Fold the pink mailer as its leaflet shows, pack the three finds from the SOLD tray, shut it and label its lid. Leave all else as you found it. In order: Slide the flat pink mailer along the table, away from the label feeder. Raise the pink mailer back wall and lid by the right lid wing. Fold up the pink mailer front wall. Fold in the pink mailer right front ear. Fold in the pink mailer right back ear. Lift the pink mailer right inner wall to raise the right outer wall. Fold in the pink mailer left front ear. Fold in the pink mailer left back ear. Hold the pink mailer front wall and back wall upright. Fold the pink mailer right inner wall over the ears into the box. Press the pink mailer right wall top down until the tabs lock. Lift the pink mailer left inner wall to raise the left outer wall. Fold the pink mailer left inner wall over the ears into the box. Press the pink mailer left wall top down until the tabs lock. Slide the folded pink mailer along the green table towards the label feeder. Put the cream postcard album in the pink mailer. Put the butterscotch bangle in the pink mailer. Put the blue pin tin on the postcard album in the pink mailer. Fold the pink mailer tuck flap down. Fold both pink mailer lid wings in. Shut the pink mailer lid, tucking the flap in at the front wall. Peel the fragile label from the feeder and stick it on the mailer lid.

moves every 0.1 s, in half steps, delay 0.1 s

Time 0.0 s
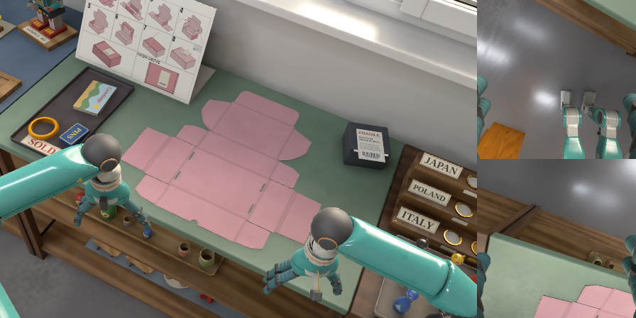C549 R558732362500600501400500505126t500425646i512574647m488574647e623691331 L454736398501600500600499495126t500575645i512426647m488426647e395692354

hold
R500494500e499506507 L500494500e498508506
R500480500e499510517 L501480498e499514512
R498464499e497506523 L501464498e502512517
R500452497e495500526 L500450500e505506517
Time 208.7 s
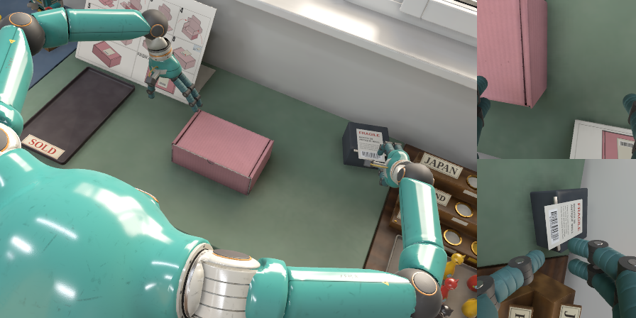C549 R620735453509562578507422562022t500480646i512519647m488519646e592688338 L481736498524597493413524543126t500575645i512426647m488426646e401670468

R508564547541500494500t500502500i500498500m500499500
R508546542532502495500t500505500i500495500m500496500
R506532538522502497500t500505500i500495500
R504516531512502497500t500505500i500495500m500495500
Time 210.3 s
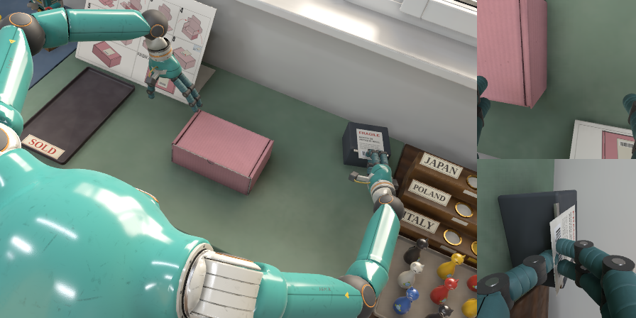C549 R622751469510531595503405531000t500493645i512507647m488507646e578720351 L481736498524597493413524543126t500575645i512426647m488426646e401670468

R500502500
hold
R499490502494498501500
R499478502486498502500
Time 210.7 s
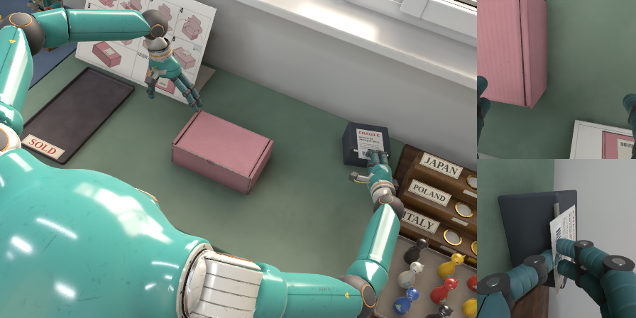C549 R622751469510531594504405531000t500494645i512507647m488507646e578721351 L481737498524597492413524543126t500575645i512426647m488426646e401671468

R497464500480500502500
R498452496476500501500e546404493 L500500500
R500440477480500502500
R500434462
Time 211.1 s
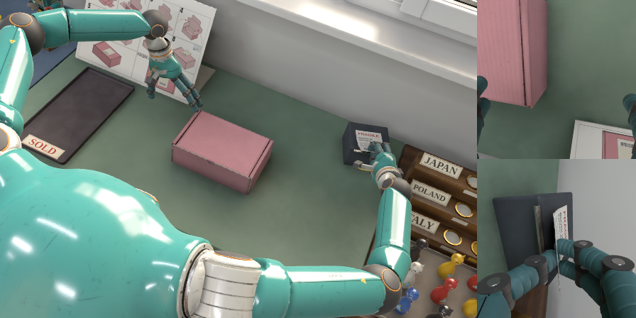C549 R621742469510545589504411544000t500494645i512506647m488507646e586706349 L481736498524597493413524543126t500575645i512426647m488426646e401671468

R478452467497502500500
R453472486500504500500e515456468
R436486498502504501500e505488478
R426490500502506501500e496526479
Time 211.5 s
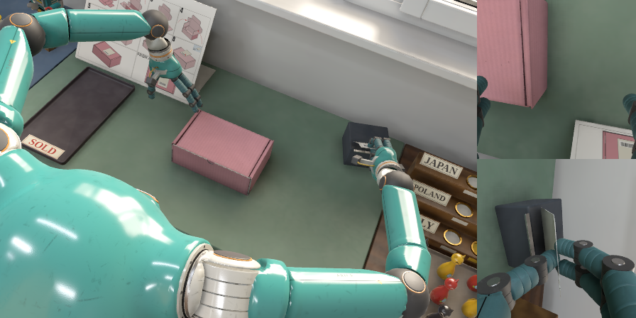C549 R613734463512547588506412546000t500494645i512506647m488507646e591693340 L481737498524597492413524543126t500575645i512426647m488426646e401671468

R416486497500508500500e488552480
R407484495500510500500
R400478497503510500500
R394482498503510500500
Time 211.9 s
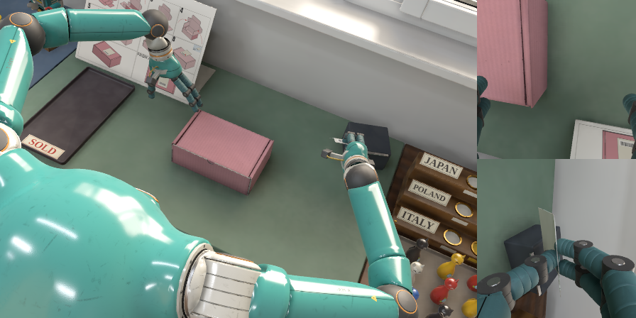C549 R596731462517546587508411546000t500494645i512506647m488507646e589702337 L481736498524597493413524543126t500575645i512426647m488426646e401670468

R392480498503510500500
R394482498501510498500
R393490497500510500500
R394494498500510500500
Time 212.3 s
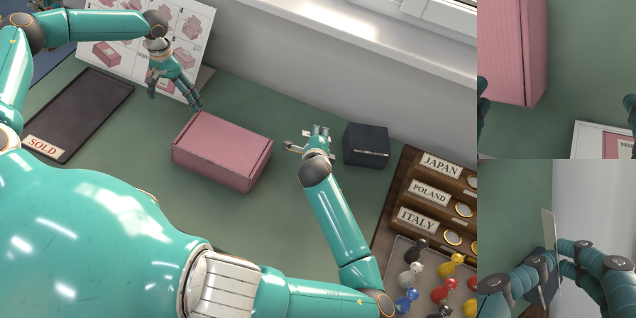C549 R572727462523545586511411543000t500494645i512506647m488507646e583714341 L481737498523597493413524543126t500575645i512426647m488426646e401671468

R396500499501510498500e457548558
R396504499501510498500e450546560
R396506499500510500500e442546564
R395504501503510500500e435542566
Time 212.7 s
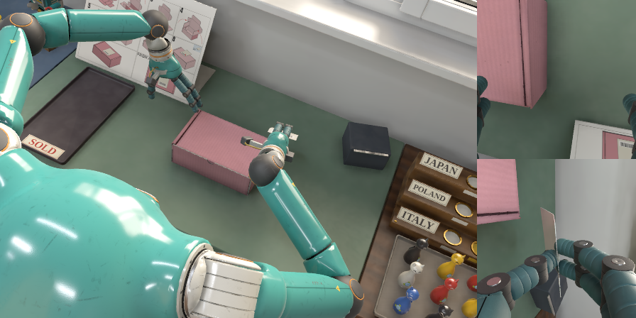C549 R547727462531544584515410541000t500494645i512506647m488507646e571727357 L481736498523597493413524543126t500575645i512426647m488426646e401670468

R396508499501510498500e429538564
R396504499500510500500e425530563
R396504499500510500500e419526564
R406506500501508498500e425520553
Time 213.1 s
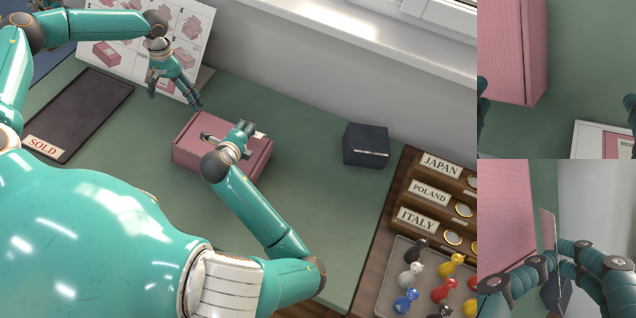C549 R524728462538543582518410539000t500494645i512506647m488507646e554734371 L481736498524597493413524543126t500575645i512426647m488426646e401670468

R444504499
R483500499500502500500
hold
hold
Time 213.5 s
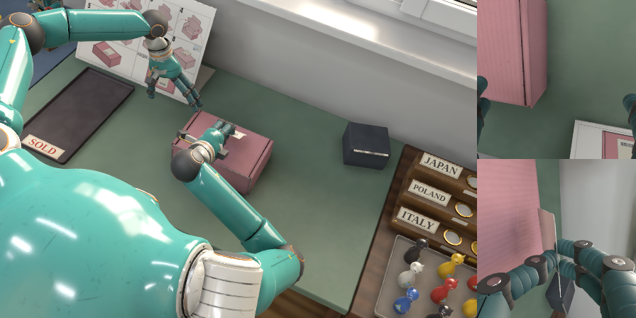C549 R517728462540542582518409538000t500494645i512506647m488507646e548736375 L481736498523597493413524543126t500575645i512426647m488426646e401670468

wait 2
R502500501
hold
R502500501
hold
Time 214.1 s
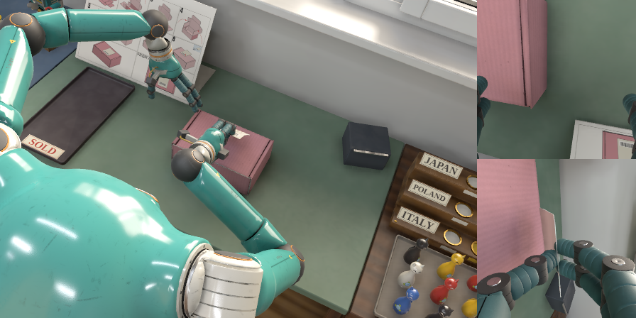C549 R517728462540542582518409538000t500494645i512506647m488507646e548736375 L481737498524597493413524543126t500575645i512426647m488426646e401671468

hold
R502500501
R507504513
R513510528
R513516528
R508518519 L506500499
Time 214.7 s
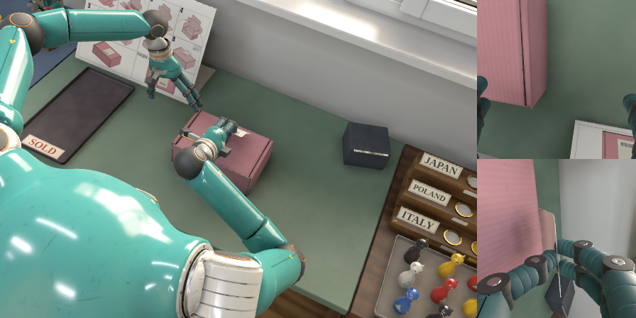C549 R519730466540542582518409538000t500494645i512506647m488507646e549735375 L481737498524597493413524543126t500575645i512426647m488426646e401670468

R502524504 L528502494
R498530493t500512493m500488494 L551502487
R494534488 L562504486
R494534485499500502500e501510483 L565504485
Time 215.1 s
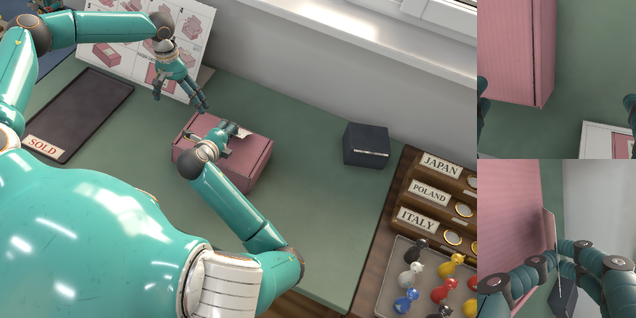C549 R519735467540542582518409538000t500494645i512506647m488507646e548738372 L488737496523597492413524543126t500575645i512426647m488426646e409672469

R493532487 L565504485
R494530488497500500500 L560502486
R496518492 L537502491
hold
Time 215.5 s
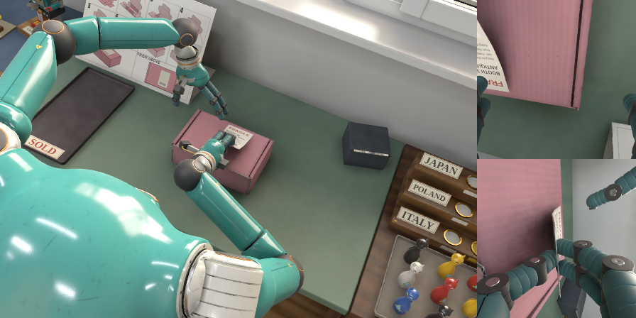C549 R518742464540544581519410539000t500494644i512506647m488507646e548739369 L501738493523597492413524543126t500575645i512426647m488426646e420673467

hold
hold
R494500495 L507522495
R489500491 L513538490e511514499
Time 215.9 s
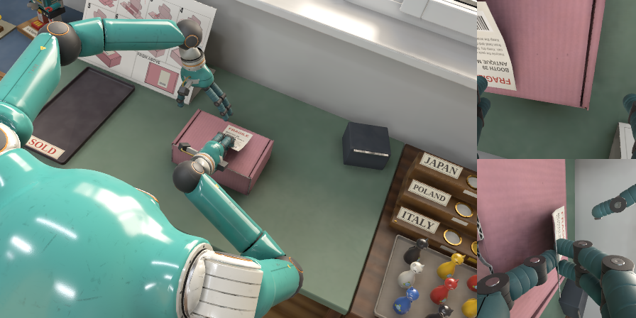C549 R518742464540544581519410539000t500494644i512506647m488507646e548740369 L502738493524597493413524543126t500575645i512426647m488426646e420674467

R489502494 L509530492
hold
R500498500
hold
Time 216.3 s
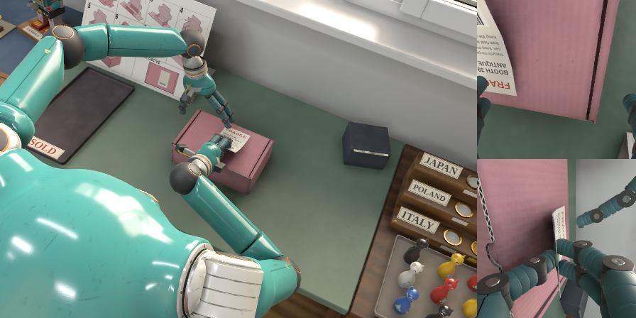C549 R516742463539544581519410539000t500494644i512506647m488507646e547740370 L503743492523597492413524543126t500575645i512426647m488426646e421675467

L498504499
L500520500
L499536502
L500538500
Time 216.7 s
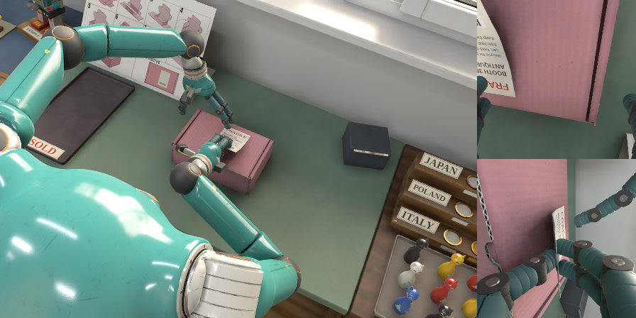C549 R516742463539544581519410539000t500494644i512506647m488507646e547740369 L503746492523597492413524543126t500575645i512426647m488426646e422678467

L500530500
L500524500
L500520500
L498522499
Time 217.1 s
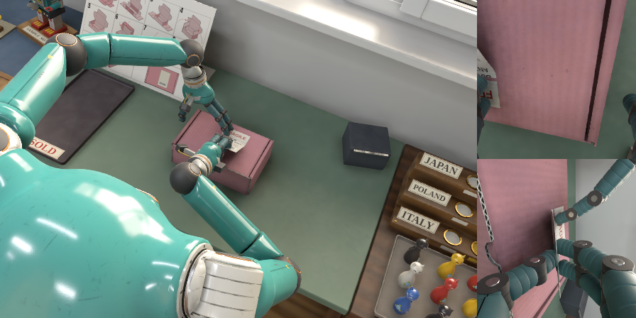C549 R516742463540544581519410539000t500494644i512506647m488507646e547740370 L503751492524597492413525543126t500575645i512425646m488425646e422681467

L498526499
hold
Li500505502m500504502
Li500506503m500505503
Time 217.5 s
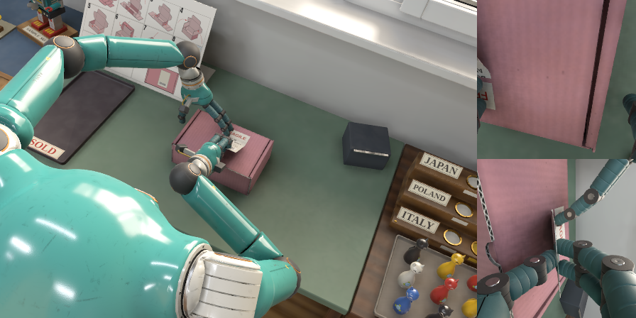C549 R516742463540544581519410539000t500494644i512506647m488507646e547740369 L503753492527596492414528543126t500575645i512422645m488422645e421682467

L502518497i500507503m500506503
Rt500509496i500490495m500491496 Lm500507503
Rt500503499i500497499m500497499 Li500508503m500508503
Rt500499500i500501500m500501500 Lm500508503
Rt500498500i500502500m500502500 Li500508503m500508503
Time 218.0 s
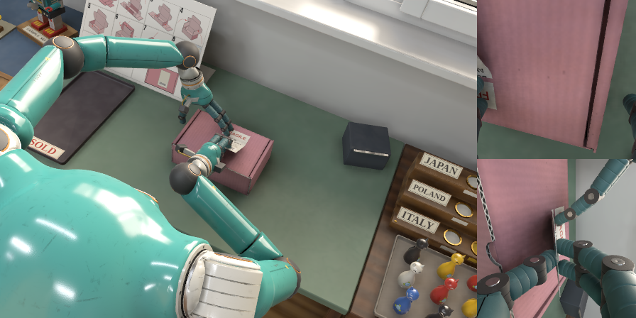C549 R516742462540544581519410539000t500493645i512507647m488507646e547740369 L503753492528596491414529543126t500575645i512424645m488424646e421682467

Rt500497500i500503500m500503500 Li500508504
Rt500496500i500505500m500505500 Li500508504
Rt500490500i500509500m500508500 Li500509504m500508503
Rt500489500
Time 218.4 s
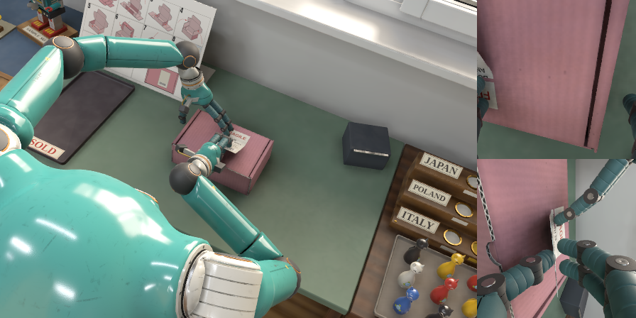C549 R516742462540544581519410539007t500488645i512511647m488512646e547740369 L503752492528596491414529543126t500575645i512424646m488425646e421682467

Rt500490500 Lm500509504
Rt500493500m500502501 Li500510504
hold
R498498496
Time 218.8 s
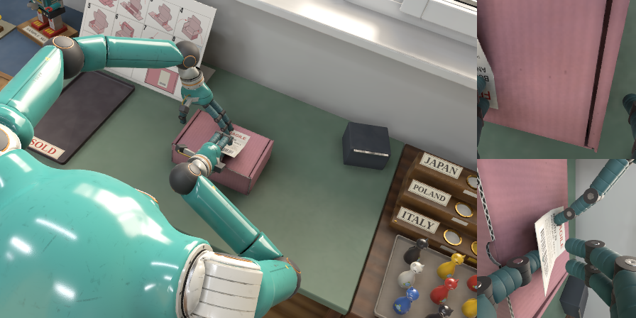C549 R516742462540544581519410539022t500477645i512516647m488517647e547740369 L504752492528596491414529543126t500575645i512425646m488425647e421682467

R496496489t500501500 Li500510503m500509503
R492496484
R489498479t500504500
R487498474t500505499 Li500511504
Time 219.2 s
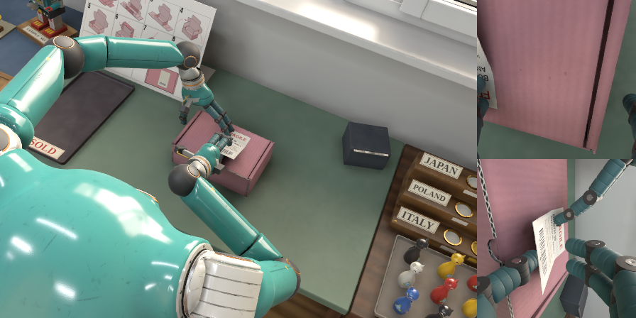C549 R515742460540543581519410539023t500476646i512517647m488517647e547741369 L504753491528596490415529544126t500575645i512424646m488424646e421682467

R484496469499500502500t500506499e499504492 Lm500511503
R479492455495500503500t500507498 Lm500512504
R475484447492500504500 Li500513505m500512504
R475480447491500505500 Li500514505
